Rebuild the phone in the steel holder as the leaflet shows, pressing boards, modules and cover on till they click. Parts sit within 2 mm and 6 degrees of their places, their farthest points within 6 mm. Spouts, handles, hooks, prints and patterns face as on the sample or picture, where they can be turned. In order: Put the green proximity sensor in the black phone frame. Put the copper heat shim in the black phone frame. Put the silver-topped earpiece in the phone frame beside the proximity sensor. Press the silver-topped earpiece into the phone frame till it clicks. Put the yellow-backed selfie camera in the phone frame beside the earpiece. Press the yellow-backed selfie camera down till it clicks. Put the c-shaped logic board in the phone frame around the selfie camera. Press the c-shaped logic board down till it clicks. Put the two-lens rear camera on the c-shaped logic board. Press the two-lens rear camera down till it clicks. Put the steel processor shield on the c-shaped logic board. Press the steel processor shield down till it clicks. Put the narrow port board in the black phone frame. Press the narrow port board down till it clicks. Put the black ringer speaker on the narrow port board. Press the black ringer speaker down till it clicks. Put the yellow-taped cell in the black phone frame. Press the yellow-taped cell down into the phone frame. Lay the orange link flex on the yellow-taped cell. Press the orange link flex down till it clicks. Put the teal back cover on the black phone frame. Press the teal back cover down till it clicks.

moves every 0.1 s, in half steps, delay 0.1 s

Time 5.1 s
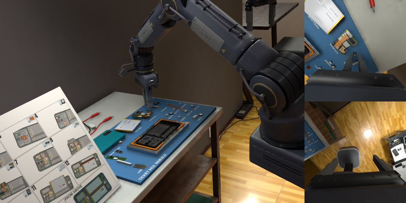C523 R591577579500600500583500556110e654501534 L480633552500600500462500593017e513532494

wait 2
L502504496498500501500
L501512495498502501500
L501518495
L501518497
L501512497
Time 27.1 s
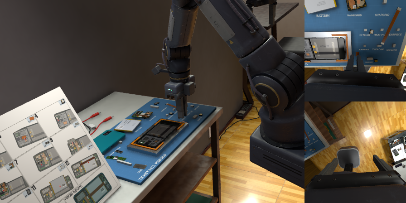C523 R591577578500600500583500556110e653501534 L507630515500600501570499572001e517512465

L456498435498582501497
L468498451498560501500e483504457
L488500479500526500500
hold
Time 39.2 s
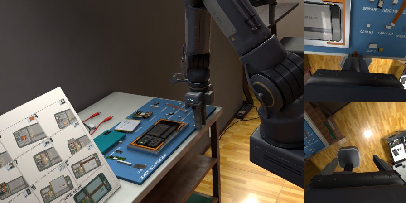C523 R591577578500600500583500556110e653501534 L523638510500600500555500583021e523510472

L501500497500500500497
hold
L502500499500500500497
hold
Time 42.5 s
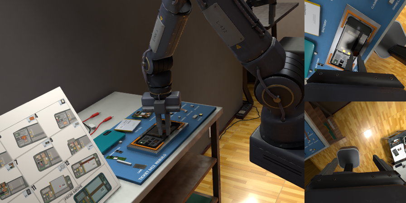C523 R591577578500600500583500556110e653501534 L489630486500600500595500468012e514511443

L473504474500538500500
L488504488499520503500
L497500495
L502498499
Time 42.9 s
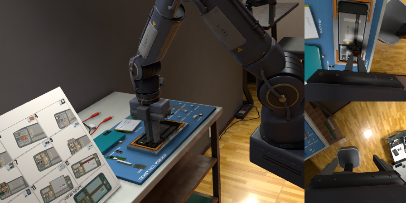C523 R591577578500600500583500556110e653501534 L484631482500600500584500446012e513512441

hold
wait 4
L503502501
L503504501499500498500
L502504499
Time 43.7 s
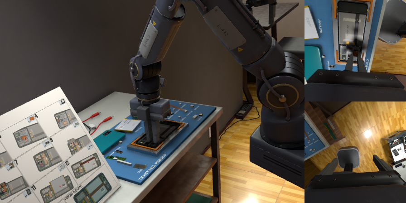C523 R591577578500600500583500556110e653501534 L484632482499600500584500446012e513513441

L500502500
hold
hold
hold
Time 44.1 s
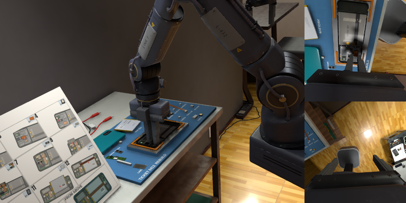C523 R591577578500600500583500556110e653501534 L484632482500600499584500446012e512513441

L503500498500500500510
L502498499500500500503
L502496499
L502490499
L502490499
L502494499501500502497
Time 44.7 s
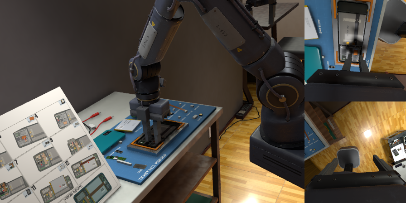C523 R591577578500600500583500556110e653501534 L484631482500600499584499446015e513512441

hold
L502498499500500500500
hold
L502498499500500500497
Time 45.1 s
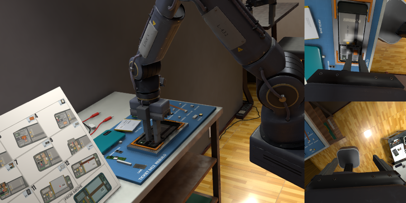C523 R591577578500600500583500556110e653501534 L484631482500600500584500446019e513512441

hold
hold
hold
hold
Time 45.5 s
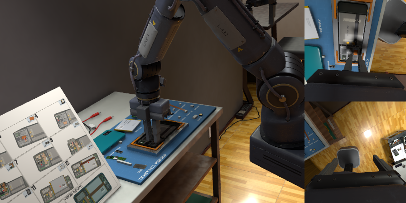C523 R591577578500600500583500556110e653501534 L484631482500600500584500446016e513512441

L506496513500502500504
L510492529
L517494555500504500500
L523496577500506500500e479516534
L528498593500508500500
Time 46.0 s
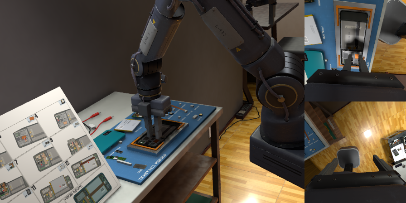C523 R591577578500600500583500556110e653501534 L486630490500600499583500444020e511514446

L531498598500508500500
L532498600502508499500
L532498600502508499500
L531498601501510502500
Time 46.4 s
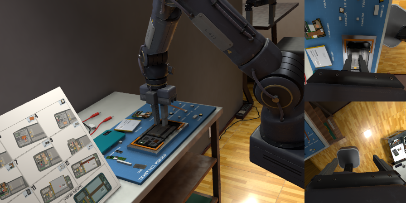C523 R591577578500600500583500556110e653501534 L492630511501600500580499439020e507518458

L531500601501510502500
L529508595502508499500
L526518585502506499500
L522520566500506500500
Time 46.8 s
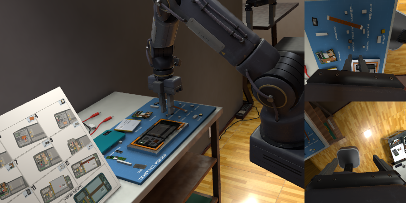C523 R591577578500600500583500556110e653501534 L498631531501600500575499434020e505525472

L513518541
L507510519
L502502503503500501500
hold
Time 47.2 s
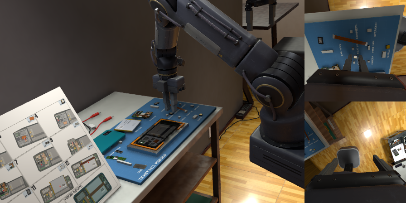C523 R591577579500600500583500556110e654501534 L500635539500600499574499433020e505528478

L501498497
hold
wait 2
L502504499
L502510499
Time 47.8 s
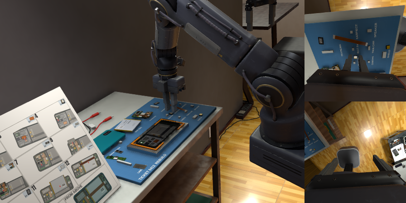C523 R591577578500600500583500556110e653501534 L500635539500600500574500433020e505528477

L502512499
L502510499
hold
hold
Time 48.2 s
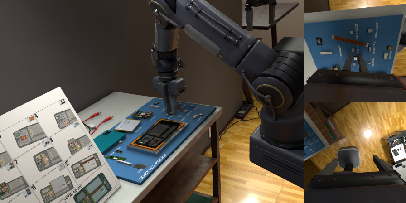C523 R591577579500600500583500556110e653501534 L500637539500600500574500433020e504529478

hold
L502498499500500500497
L502498499500500500496
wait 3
L501498497500500500497
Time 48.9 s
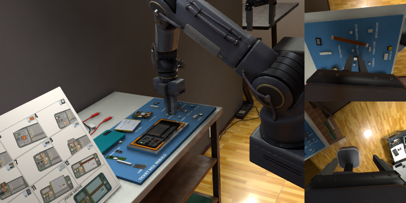C523 R591577578500600500583500556110e653501534 L500637539500600500574500433016e504529478

hold
L502498499500500500497
hold
hold
hold
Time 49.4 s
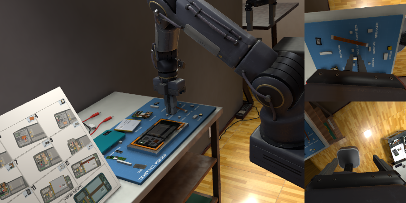C523 R591577578500600500583500556110e653501534 L500637539500600500574500433012e504529478

hold
L501490497
L499478494
L495466480
L487462463500496500500
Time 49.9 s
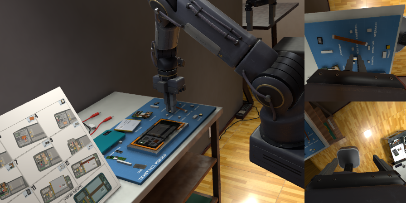C523 R591577579500600500583500556110e654501534 L500633538500600500574500433012e505526476

L476472437500494500500
L471486417500494500500
L465496404500492500500
L465498404500492500500
